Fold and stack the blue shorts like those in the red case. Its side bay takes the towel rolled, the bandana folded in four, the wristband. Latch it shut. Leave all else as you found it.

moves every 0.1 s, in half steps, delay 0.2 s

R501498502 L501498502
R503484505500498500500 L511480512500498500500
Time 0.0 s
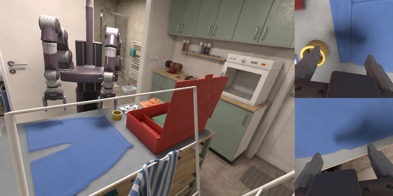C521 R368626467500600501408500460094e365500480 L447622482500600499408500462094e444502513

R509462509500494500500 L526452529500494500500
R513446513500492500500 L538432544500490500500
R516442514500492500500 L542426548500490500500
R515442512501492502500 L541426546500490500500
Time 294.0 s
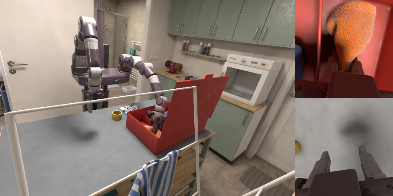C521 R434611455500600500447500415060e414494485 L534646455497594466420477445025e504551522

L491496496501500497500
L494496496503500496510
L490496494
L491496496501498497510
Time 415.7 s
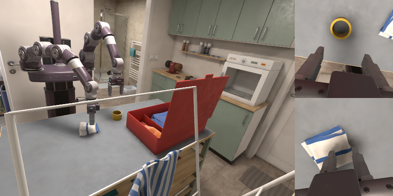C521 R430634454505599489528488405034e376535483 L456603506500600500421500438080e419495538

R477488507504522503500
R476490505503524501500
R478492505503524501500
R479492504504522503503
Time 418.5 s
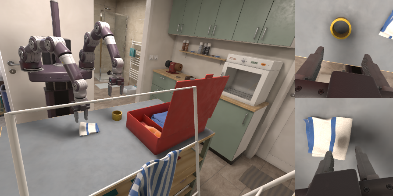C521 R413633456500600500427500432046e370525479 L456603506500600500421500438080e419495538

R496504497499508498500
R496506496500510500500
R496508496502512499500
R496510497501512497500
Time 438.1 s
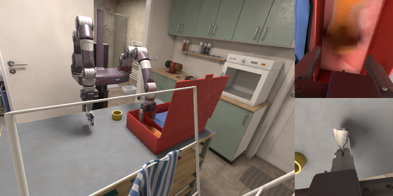C521 R424615461502600497416500445003e409494487 L517629469505600494421500438094e491526521

hold
L501498502
L501500502
L501508502
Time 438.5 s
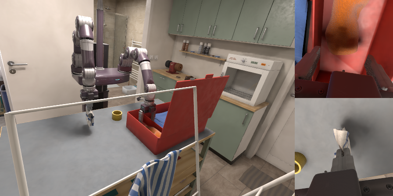C521 R424615461502600497416500445003e409494487 L517630470504600494421500438094e491527520

L498516501
L498522501503500501500
L498526501
L500530500
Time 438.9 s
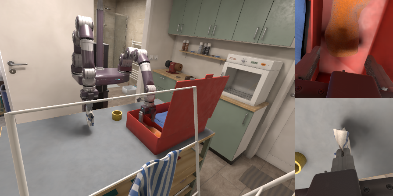C521 R424615461502600497416500445003e409494487 L517633469504600494421500438094e492529520

L499532503501500502500
L499532503
L501532502
L500530500500500500500
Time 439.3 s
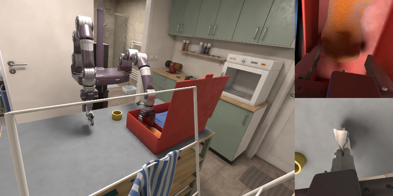C521 R424615461502600497416500445003e409494487 L517640469503600496421500438094e492535518

L498528501
L498524501501500502500
L499520503
L499510503
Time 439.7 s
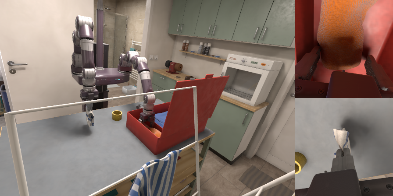C521 R424615461502600497416500445003e409494487 L517646469503600497421500438094e493542517

hold
L499500503
L501500502500500500486
hold
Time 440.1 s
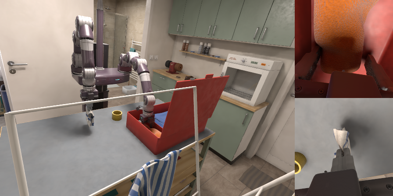C521 R424615461502600497416500445003e409494487 L517648469502600497421500438094e493545517

hold
L498500501
L498500501498500501490
L498498501498500501490
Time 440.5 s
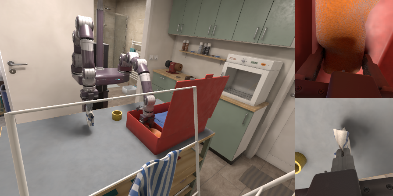C521 R424615461502600497416500445003e409494487 L517648469503600498421501438080e493545517

L499498503500500500495
hold
hold
hold
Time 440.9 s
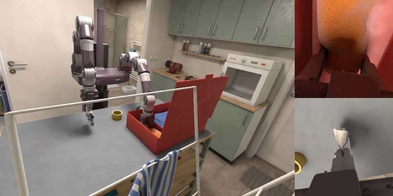C521 R424615461502600497416500445003e409494487 L518648469503600498421501438066e493545517

L498500501498500501490
L500498500498500501490
L501498502498500501496
hold
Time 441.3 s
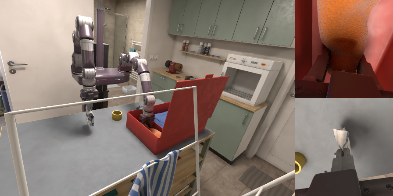C521 R424615461502600497416500445003e409494487 L517648469503600497421500438056e493545517

hold
hold
L499498503500500500490
L501498502
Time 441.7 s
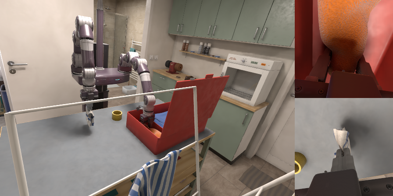C521 R424615461502600497416500445003e409494487 L518648469503600497421500438052e493544517

L501500502500500500497
hold
hold
L498498501500502500493
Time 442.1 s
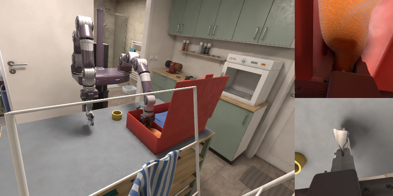C521 R424615461502600497416500445003e409494487 L518648469503600497422500438040e493545517

L499498503
L501498502
hold
hold
L499498503500500500496
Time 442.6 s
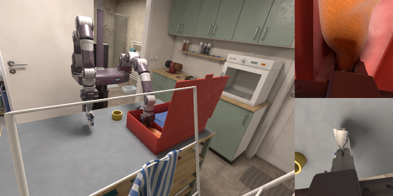C521 R424615461502600497416500445003e409494487 L518648469503600497421501439034e493544517

L501498502
hold
hold
L501498502498500501509
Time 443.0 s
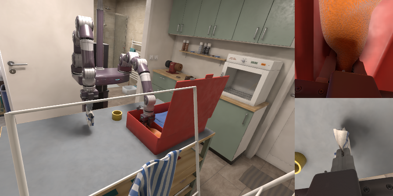C521 R424615461502600497416500445003e409494487 L518648469503600498421501439031e493545517

hold
hold
L499498503
L499498503500500500513
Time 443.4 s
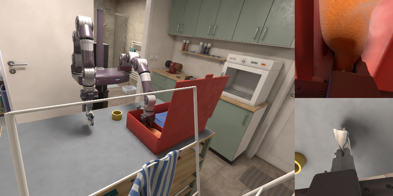C521 R424615461502600497416500445003e409494487 L518648469502600497421500439040e494544518

L499496503
L499494503500500500514
L498494501
L498494501500500500513
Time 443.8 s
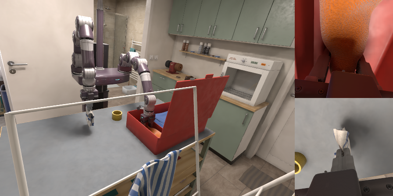C521 R424615461502600497416500445003e409494487 L518648469502600497421500439065e494544518

L498494501
L498492501500500500503
L498486501499500498500
L500478500496500497503
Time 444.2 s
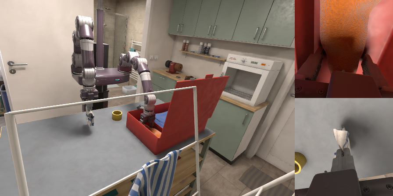C521 R424615461502600497416500445003e409494487 L518647469502600497421500439083e493544518

L502474499
L502472499497500499504
L505470497496500497500
L506470495496500496500
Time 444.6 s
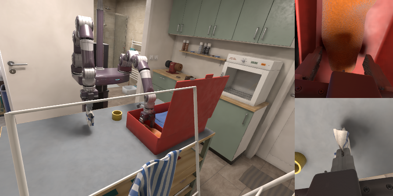C521 R424615461502600497416500445003e409494487 L518642468503600495421500439090e493540518

L506472495496500496500
L507472492493500495500
L509474491493500495500
L512476487492500493503
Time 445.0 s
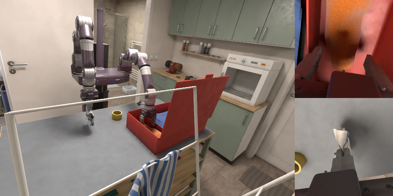C521 R424615461502600497416500445003e409494487 L520637467506599492421500439090e492535519

L513478487492500493500
L514480484493500495500
L513482487493500495500
L513484487493500495500
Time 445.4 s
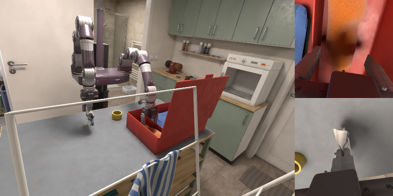C521 R424615461502600497416500445003e409494487 L522632464511598486421500439093e492531520

L513488487493500495500
L511490490496500496500
L506494495
hold
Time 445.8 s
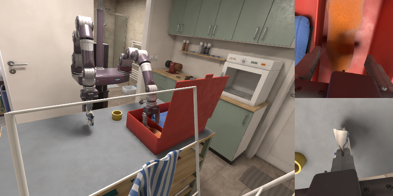C521 R424615461502600497416500445003e409494487 L525629460514597481421500439093e492530520

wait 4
L502498504
hold
L500498504
hold
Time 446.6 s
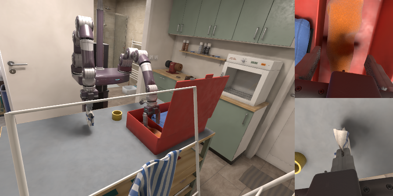C521 R424615461502600497416500445003e409494487 L526629460515597481421500439093e492530520

hold
L502504499499500498500
L504510496498498496500
L506514495498498496500
